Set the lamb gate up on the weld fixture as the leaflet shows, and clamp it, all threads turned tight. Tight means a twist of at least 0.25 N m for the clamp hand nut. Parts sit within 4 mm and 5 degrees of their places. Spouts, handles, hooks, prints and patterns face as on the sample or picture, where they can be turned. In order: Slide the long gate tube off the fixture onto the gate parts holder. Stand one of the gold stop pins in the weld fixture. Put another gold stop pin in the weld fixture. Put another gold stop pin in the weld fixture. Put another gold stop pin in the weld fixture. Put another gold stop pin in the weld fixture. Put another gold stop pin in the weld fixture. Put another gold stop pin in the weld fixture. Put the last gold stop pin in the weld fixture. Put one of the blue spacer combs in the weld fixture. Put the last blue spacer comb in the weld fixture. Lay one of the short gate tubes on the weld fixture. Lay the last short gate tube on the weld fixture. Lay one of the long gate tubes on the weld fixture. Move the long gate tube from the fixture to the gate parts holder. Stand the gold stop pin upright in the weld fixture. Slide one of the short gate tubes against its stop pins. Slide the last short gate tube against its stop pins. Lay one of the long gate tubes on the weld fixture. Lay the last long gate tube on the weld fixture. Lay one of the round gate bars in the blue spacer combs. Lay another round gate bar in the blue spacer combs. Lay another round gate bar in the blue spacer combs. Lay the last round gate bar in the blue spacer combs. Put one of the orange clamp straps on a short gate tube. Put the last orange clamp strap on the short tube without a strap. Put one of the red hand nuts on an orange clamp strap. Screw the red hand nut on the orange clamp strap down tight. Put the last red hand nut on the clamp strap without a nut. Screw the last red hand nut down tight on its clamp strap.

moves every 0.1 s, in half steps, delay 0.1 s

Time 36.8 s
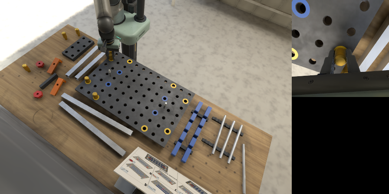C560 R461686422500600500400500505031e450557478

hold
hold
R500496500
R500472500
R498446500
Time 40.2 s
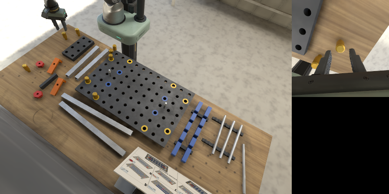C560 R382681469500600500400500505038e432554499

R502542499
R500536500e467512490
R500530500e473510494
R500516502e485506494
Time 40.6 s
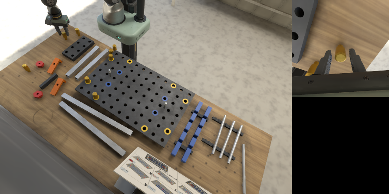C560 R382690469499600501400499505038e425556496

Re497502497
R500500500
R500500500500500500462
hold
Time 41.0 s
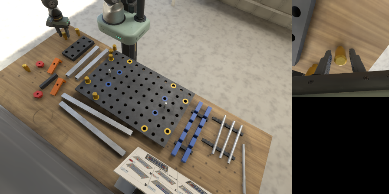C560 R382691469499600501400499505038e424557496

hold
hold
R500496500
R500472500
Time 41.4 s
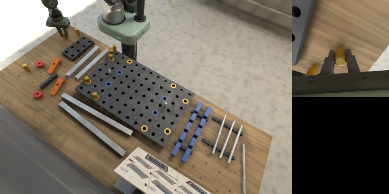C560 R382691469499600501400499505023e425557496

R500442498
R503418497500498500500
R508408492
R528422476500498498500
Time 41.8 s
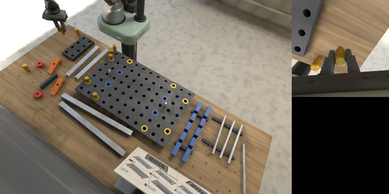C560 R383674468499600500400499504023e437552503

R547446456500496500500
R563472439500494500500
R575488433500494498500
R581498435500494498500
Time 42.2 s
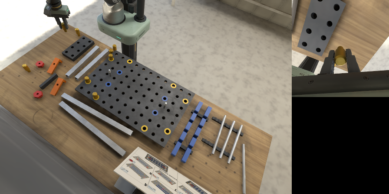C560 R396667456499600501400499500023e445550505

R584500437498492500500
R586500440498492500500
R587500442500494500500
R589500445500494500500
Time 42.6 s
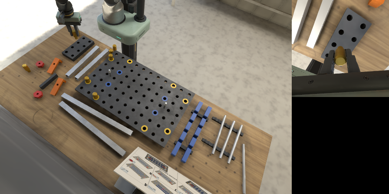C560 R415667443499600501400499495023e448550503

R592500447499494498500
R593500452499494498500
R594500456500494500500
R597500461500494500500
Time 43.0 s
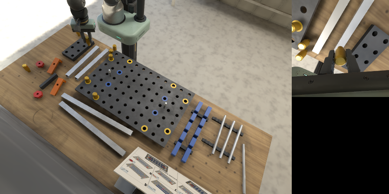C560 R436667432499600501400499490023e450550500

R599500463500494498500
R598498467500494498500
R599500470500492500500
R600500474498492500500
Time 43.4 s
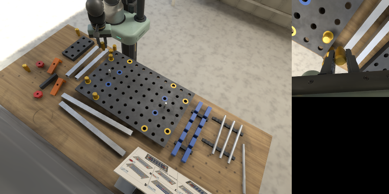C560 R458667424499600501401499485023e452551494

R602500478499494498500
R603500481500494500500
R600504484500494500500
R585520489
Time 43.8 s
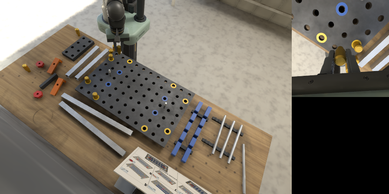C560 R480668420499600501402499480023e455553486

R563538494500496498500
R535552498
R513552499
R500532500498500500500
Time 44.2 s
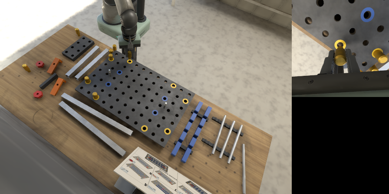C560 R489678419499600501402500479023e456557476

hold
hold
hold
R500508500
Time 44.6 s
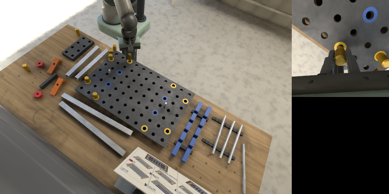C560 R489679419500600500402500479023e456558476

R500518500
R500522500
R500520502
R500522500
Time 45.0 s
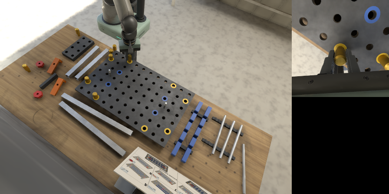C560 R489683419499600500402500479023e457559473

R500520500
R500512500
hold
hold
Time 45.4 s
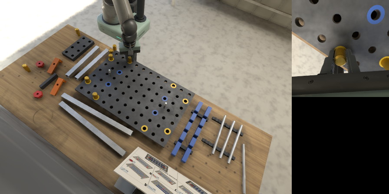C560 R489686419500600500402500478023e457560471

R500502500500500500511
hold
hold
hold
R500486500
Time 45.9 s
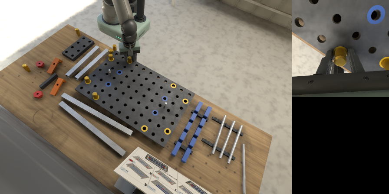C560 R489686419500600500402500478034e457560470

R500462500
R498452501500496500500
R493458504502490500500
R481468510503484503497
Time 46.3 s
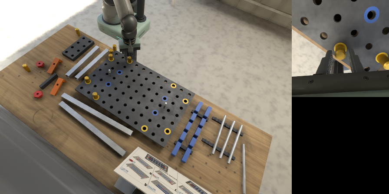C560 R489679420500600500403500476034e456557477

R469476519503474505500
R459486525505468505500
R455494526507466506500
R453498526507466506500
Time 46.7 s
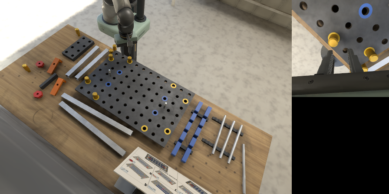C560 R482674424496600503410498457031e454555483

R452500528507466506500
R454500528507466506500
R454500528507466506500
R455502526507468504500
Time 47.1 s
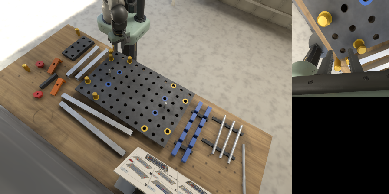C560 R471674430491599506425497434031e453553488

R455506526507468504500
R462512522507470504500
R476520515505476503500
R487518505503484503500
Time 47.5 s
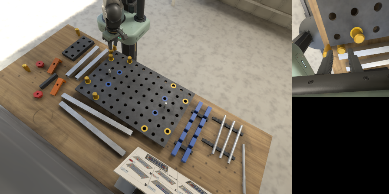C560 R462676435487599509442499418031e451553489

R495508503
hold
R500500500500500500500
hold
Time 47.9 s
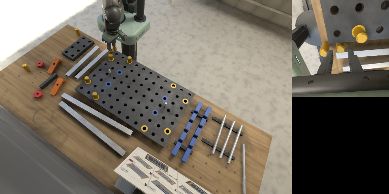C560 R461678436485598509446500416031e451553489

hold
R498520501
R495538503
R495544503
R495542505
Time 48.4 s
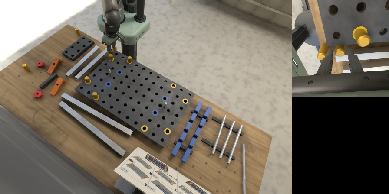C560 R460684436485598509446500416031e450555483

R493536504
R495528503
R498516501
hold
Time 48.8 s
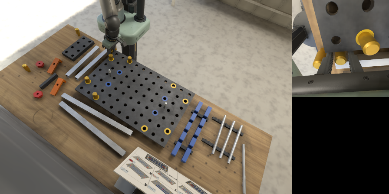C560 R459691437485598509446500416031e448557478

hold
R502500500500500500469
hold
R500500500
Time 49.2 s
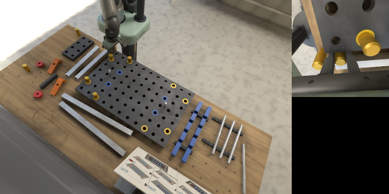C560 R459691437485598509446500416023e448557478

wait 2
R498500501
R495494503
R495470503
R498442501
R502418499
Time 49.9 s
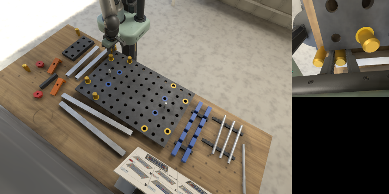C560 R459686438485598509446500416023e449554485

R510410492
R534422479500504500500
R557446466502506500500
R575472452502506499500
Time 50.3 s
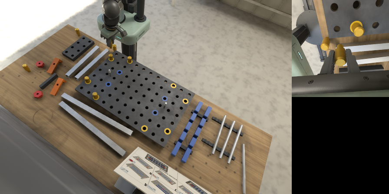C560 R464669434485598509445500417023e454551494

R584490446500508498500
R589498445498508500500e497526423
R591500445500506500500
R589500443500506500500
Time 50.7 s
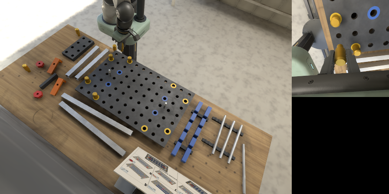C560 R483666423486598511440500420023e453557477

R589500443498508500500
R589500445498508500500
R589500445500506500500
R591500445500506498500
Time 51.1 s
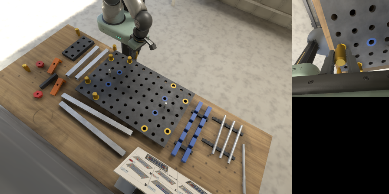C560 R502666410486598512436500423023e460566462

R589500445499508498500
R589500445498508500500
R589500445500506500500
R589500445500506500500
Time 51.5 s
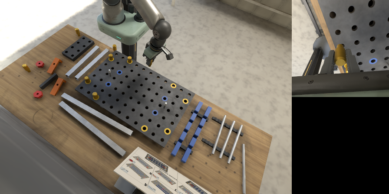C560 R522666398487598512432500427023e472578449

R589500445498508500500
R591500445498508500500
R587504444500506500500
R572522453500506500500
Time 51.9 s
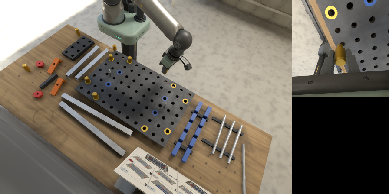C560 R542667385488598513428500431023e489596440

R553540465
R529550480
R510552492
R500532498
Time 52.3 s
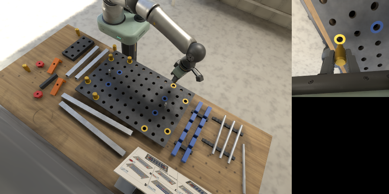C560 R552676379488598514426500432023e498609437

hold
hold
hold
R500508502499502498500
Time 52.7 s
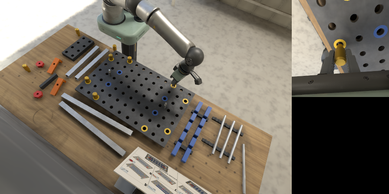C560 R552679379488598513426500432023e498609437

R499516504
R500520502
R500522498
R500524500
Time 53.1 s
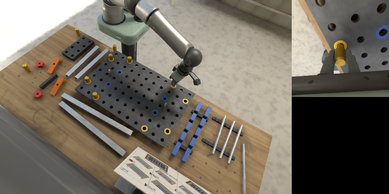C560 R552682379489599513426500433023e497609436

R500520500
R500512500
hold
hold
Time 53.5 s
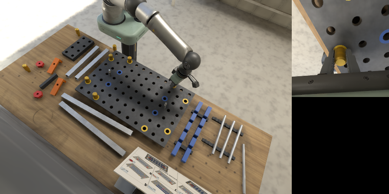C560 R552686379489599513426500433023e497610436

R500502500500500500511
hold
hold
hold
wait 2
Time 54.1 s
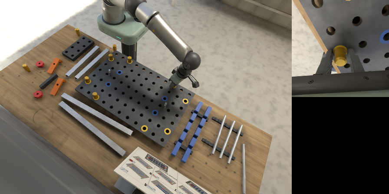C560 R552686379489599513426500433034e497610436

R500482500
R503452497
R503428497
R501418496
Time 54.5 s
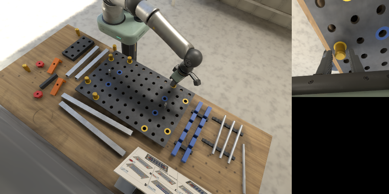C560 R552677379489599513426500433034e498608437

R482426498498500500504
R450452503496502499500e443436507
R421476506495502497500
R403492510493504496500
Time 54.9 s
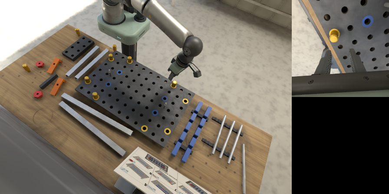C560 R542666379490599510425499434038e487595439

R396500515493504496500
R392502516495504497500
R392502514495504497500
R394502514495504497500
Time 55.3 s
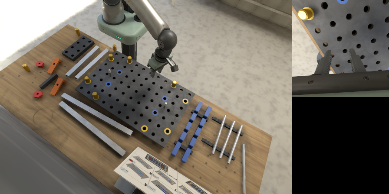C560 R519666382494600505423498436038e468579447

R392502514495502497500
R393504512495502497500
R393502512495504497500
R394502514495504497500
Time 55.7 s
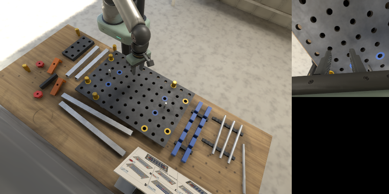C560 R495666385497600500421497438038e455570456

R394502514493504496500
R393502512493504496500
R393502512495504497500
R392502514495504497500
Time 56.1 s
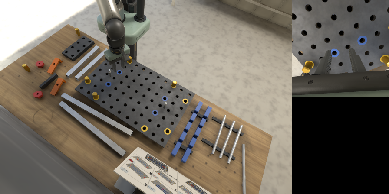C560 R471667388500600495420497441038e445564466

R394502514495504495500e455488537
R393502512495504497500e453492534
R393504512495504497500
R394502514493504496500
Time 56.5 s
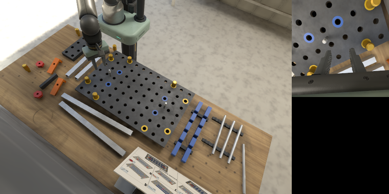C560 R447668391503600491418497443038e435562473

R394502512493504496500
R394502514495504495500
R392502514495504495500
R393502512495504497500
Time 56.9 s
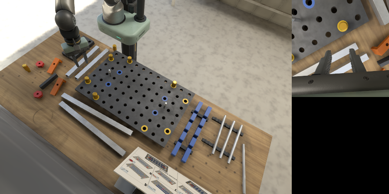C560 R423668395506599485416498446038e426562479

R394502512495504497500
R392504514493504496500
R392502514493504496500
R394502512495502497500
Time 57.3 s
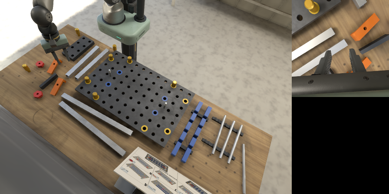C560 R400668398509598480414498449038e415564484

R394502512495504495500
R392502514493504494500
R392502514493504496500
R394502514495504497500
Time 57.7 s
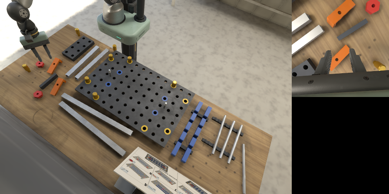C560 R376669401512596476413499451038e403570487

R394502512495504495500
R393504512495504495500
R399508511495504497500
R411514510495502497500
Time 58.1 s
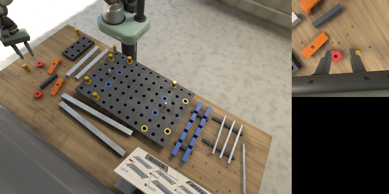C560 R352670403515595472412500453038e392580489

R437526504495502497500
R472542498
R493538494
R501520496
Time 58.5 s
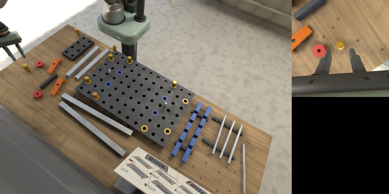C560 R344677403517594469411501454038e385587488

hold
hold
hold
R503518495
R507536487501500502500
